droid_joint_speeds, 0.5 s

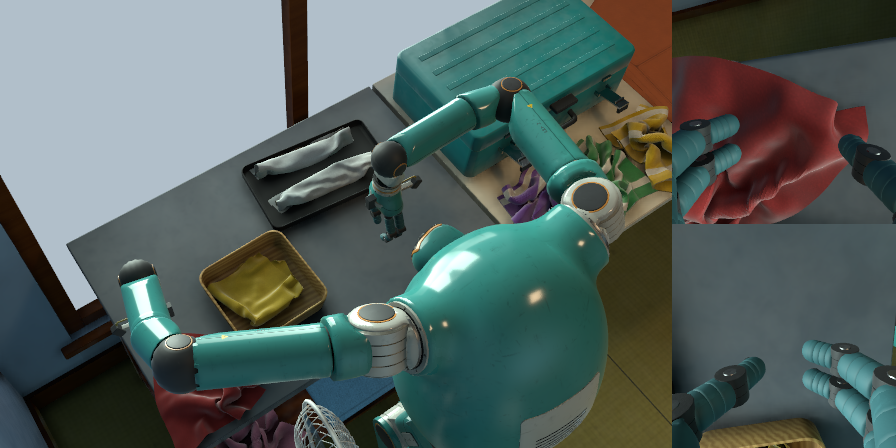R joints 87 33 -71 112 85 -91 -83, 340 0 914, -4 0 -100, -100 1 4, 26, tips 0 -22 145, 12 21 146, -12 21 147. L joints 68 90 -85 87 -80 73 1, 362 528 832, -23 3 -97, 96 -15 -23, 70, tips 0 48 146, 12 -39 147, -12 -39 147. Torso joints 475. Base. Camera -393 620 2466, 43 -29 -85, -53 -85 2

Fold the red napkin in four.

[0.00, 0.00, 0.00, 0.00, 0.00, 0.00, 0.00, 0.79, 0.000, 0.000, 0.000, 0.000, 0.000, 0.000, 0.000, 0.000, 0.000, -0.08, 0.11, 0.03, 0.11, -0.03, -0.27, -0.21, 0.59, 0.000, -0.014, -0.001, 0.000, 0.010, -0.001, 0.000, 0.009, -0.001, 0.000, 0.000, 0.000, 0.000]
